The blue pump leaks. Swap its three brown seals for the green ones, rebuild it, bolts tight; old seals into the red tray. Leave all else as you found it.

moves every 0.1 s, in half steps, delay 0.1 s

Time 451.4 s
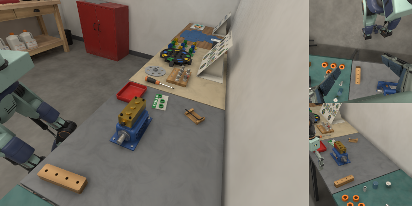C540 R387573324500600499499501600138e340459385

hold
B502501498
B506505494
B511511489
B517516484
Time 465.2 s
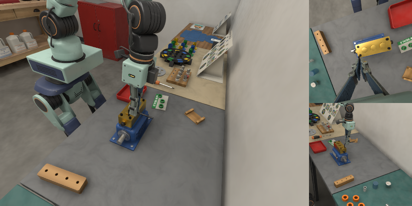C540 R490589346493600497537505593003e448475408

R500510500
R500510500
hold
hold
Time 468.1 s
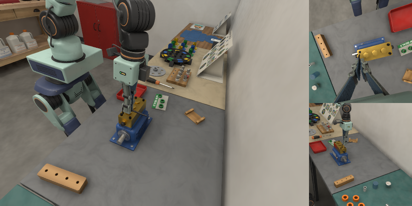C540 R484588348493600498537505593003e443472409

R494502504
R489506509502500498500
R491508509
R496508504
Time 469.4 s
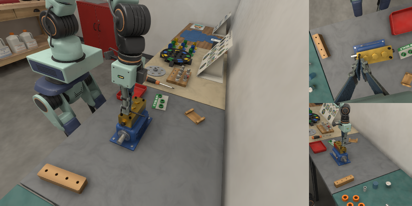C540 R483591350494600499527503596003e442472408

R497500518502402498500
R495500516502406500500
R493500515502418500500
R497496508502454500500
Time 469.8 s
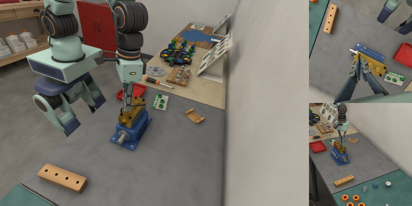C540 R482591354497600495457503590003e436469409

R500490502502492500500
R502490500
R502490502498506500500
R507488510498516500500
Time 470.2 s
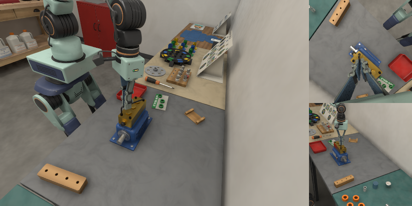C540 R482590355497600495441502581003e434468409

R514486523500532500500
R523492540500560500500
R530500556500582502500
R533504564500590502500
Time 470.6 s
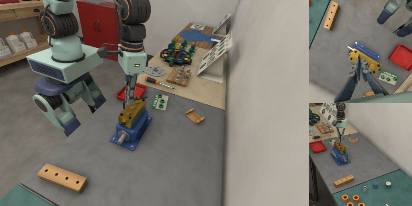C540 R485587360497600495465503594003e434467412

R529502562500590500500
R520500549500572500500
R512500533502548500500
R507502516502524500500
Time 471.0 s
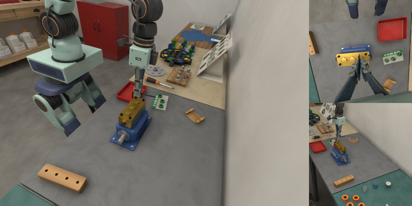C540 R491588373494600498526504597003e438467418

hold
R500500500500502500500
hold
hold
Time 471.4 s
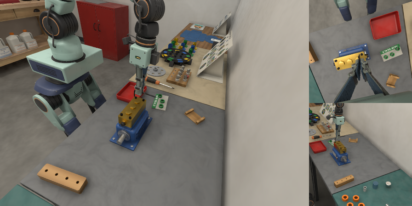C540 R492588375494600499537503593003e438468418

R504504506
R509508511498500498500
R507510512
R502508504
R502510500e510504503
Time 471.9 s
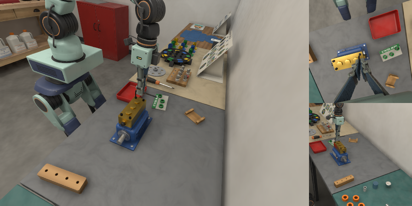C540 R493589377494600498537504593003e439468419

R500510500e510504503
R500506500
hold
hold
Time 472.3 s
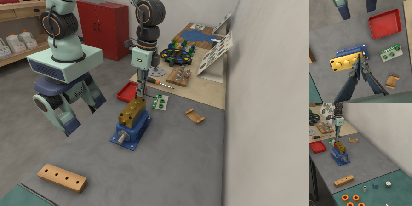C540 R493591377495600498537503593003e440468419

R500500506500464500500
R501500512500426500500
R499500516500406500500
R497500518502400500500
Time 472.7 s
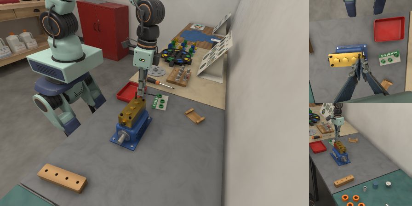C540 R494591378495600497511504599003e439468419

R493500517502406500500
R493500513500420500500
R494496506500456500500
R498492500500492502500
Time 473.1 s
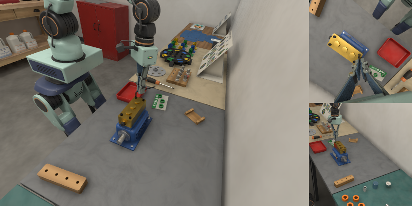C540 R493591382499600495444504583003e434466419

R500490498500504502500
R502492498500506500500
R506488496500518500500
R511486489500534500500
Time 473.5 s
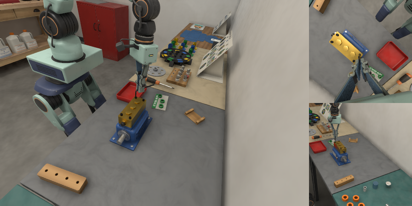C540 R493589382498600495442503582003e433465419

R517492481500558500500
R522500474500580500500
R522504470500588500500
R518502469500588500500
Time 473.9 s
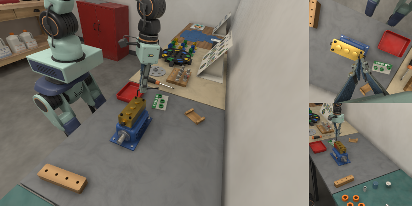C540 R495588379497600496472503596003e437467418

R512500475500572500500
R509500483500550500500
R503500492498526498500
R500500498
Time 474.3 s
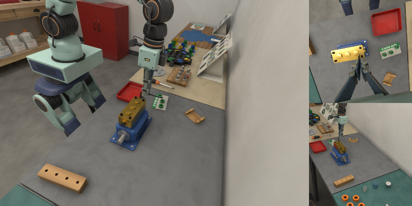C540 R499588372495600499533503594003e443470417

R498500500500500500500
hold
hold
R510504505498500502500
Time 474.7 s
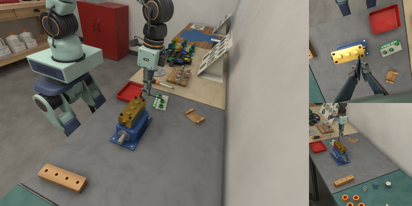C540 R499588372495600499537503593003e443470417

R521508509
R517510507498500502500
R504510502
R498510500
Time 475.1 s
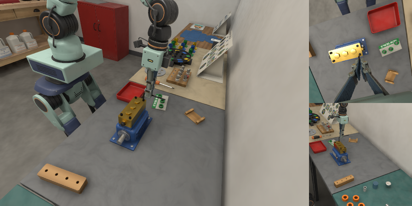C540 R502590373493600498537505593003e446472417

R500510500e506504506
R500508500
hold
R500508500
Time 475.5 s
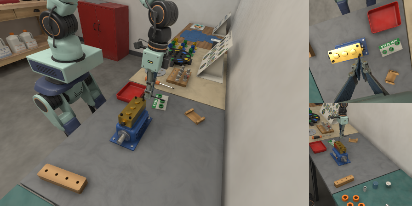C540 R502590373493600498536505593003e447472418

hold
R500508500500498498500
R502506502500484498500
R504506506500468498500
R505506510500452498500
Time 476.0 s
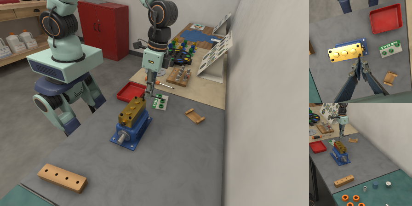C540 R502590374494600497529505596003e447472418

R503506514500440498500
R499506514500436498500
R497506512502436500500
R495506510502436500500
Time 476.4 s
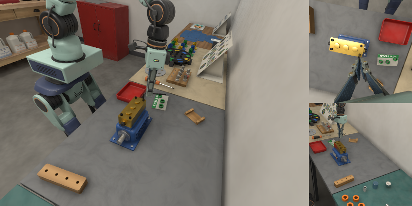C540 R502590376496600494485505599003e444470418

R495506508502436500500
R493506509500434498500
R494506506500436500500
R494506504502446500500
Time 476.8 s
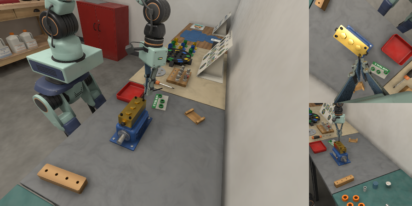C540 R501590378499600493446505584003e439468417

R494506504502458500500
R496506504500476500500
hold
hold
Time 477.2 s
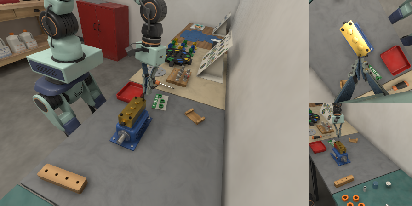C540 R500590380500600492423505564003e437467416

hold
R500500500
R500494500502502500500
R502486496502520500500
R503482492500544500500
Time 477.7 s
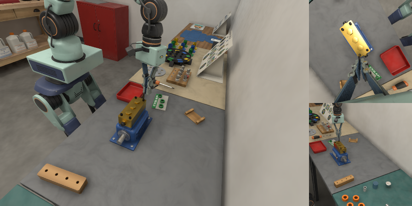C540 R500590380500600493424504564003e437467416

R505490486500574500500
R503498480500598500500
R500502474498606500500
R496502474498606502500
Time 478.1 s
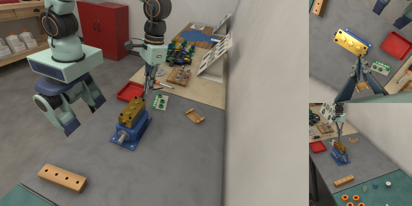C540 R501588376497600494466504594003e439468417

R494502478500590500500
R495502484500568500500
R495500492500536500500
hold
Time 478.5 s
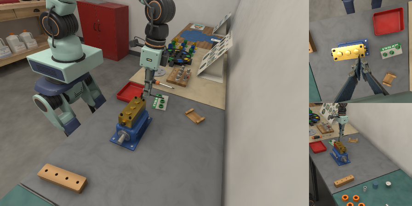C540 R500588372494600497532505595003e443470416

hold
R511504507500500498500e507502510
R517508515500500496500
R513510513
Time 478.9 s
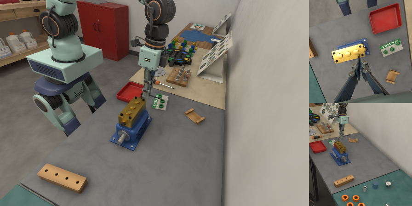C540 R500588372494600498537504593003e444471417

R504510504500500498500
R500510500
R498510500
R500508500
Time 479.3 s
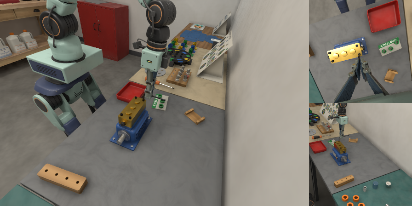C540 R502590373496600497537504593003e445471418

hold
hold
R502506502500484498500
R502506506500466498500
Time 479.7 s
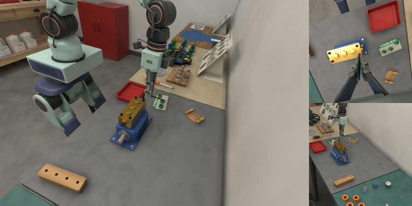C540 R502591373495600498537504593003e446471418

R505506510500452500500
R503506512500442500500
R499506514500436498500
R497506512502434498500
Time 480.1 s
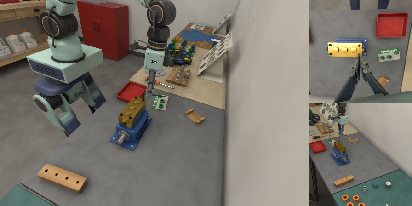C540 R502591375496600496504504600003e444471417

R495506512502434500500
R493506509502434500500
R493506509500436500500
R492500507500438500500
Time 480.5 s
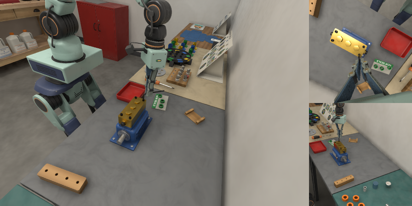C540 R502591378499600495457504590003e440469416

R494500506500448500500
R494500504500460500500
R498500502500476500500
hold
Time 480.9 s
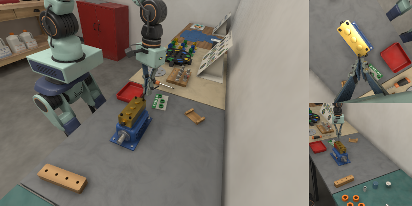C540 R500591380501600495425504566003e437468415

hold
R494502502500464500500
R488502505500428500500
R484502505500408500500
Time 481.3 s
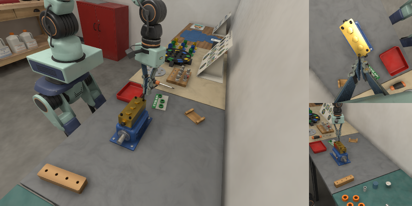C540 R500591380501600495417504555003e436467414

R482502503500400500500
R482502499500402500500
R484500497500416500500
R492496499500456502500
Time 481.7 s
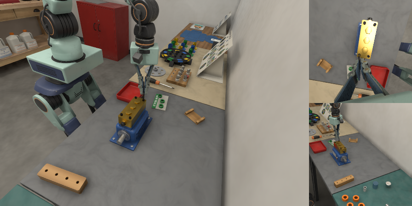C540 R496591381504600497400504495003e431466412

R500490500500492502500
R502478500
R502468500
R514468501500498500500
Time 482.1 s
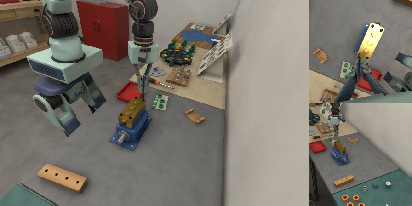C540 R495590381504600498405504470003e429465412

R532474506500496502500
R559484508500494504500
R581494508502490504500
R595504509502488502500
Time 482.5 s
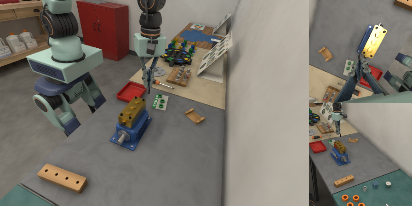C540 R500583381504600498405503468003e431466412

R603512511502486500500
R601526511505486492500
R595540509507486483500e552538476
R589550506510488477500e540536473
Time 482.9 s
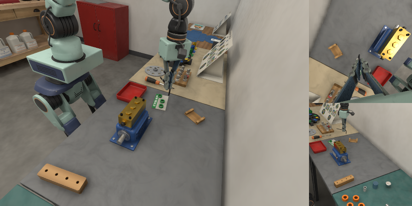C540 R521585383502600501409502459003e447475405

R585556506510488473500
R584560502512488473500
R585558504512488473500
R584560502514490473500
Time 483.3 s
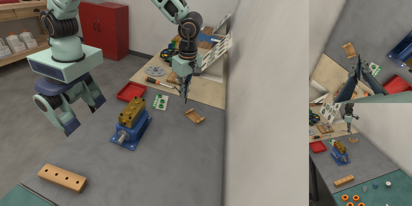C540 R542598385518598510416521450003e456485398

R582558502514490473500
R574554503512490477500
R562550502509492481500
R544544501507496485500
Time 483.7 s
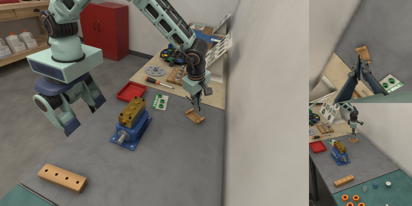C540 R560611386533592522426540446003e463500386

R526534500505498490500
R510518497
hold
hold
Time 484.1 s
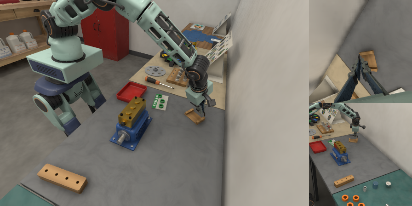C540 R567618386539588526430547446003e466509381

hold
R498512502
R496524502
R496524500496500504500e508512501
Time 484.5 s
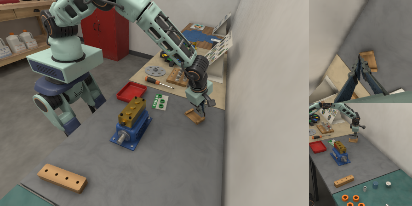C540 R566619386539588526430547446003e466509381

R496516496491500511500e515506515
R492512495485500519500
R487518491482500525500
R487526491478500530500
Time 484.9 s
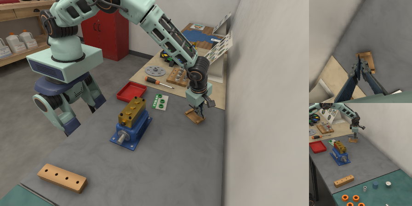C540 R566622386533592521427539443003e469511384

R491528493478502532500
R496528496478502530500
R498522498480500526500
R498518500483500519500
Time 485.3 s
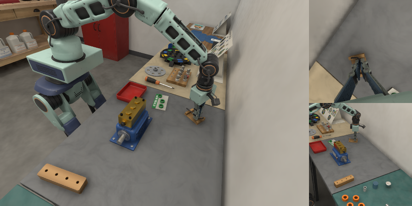C540 R564627384513599506421514440004e479516396

R498516500489500513500
R500510500495500508500
hold
hold
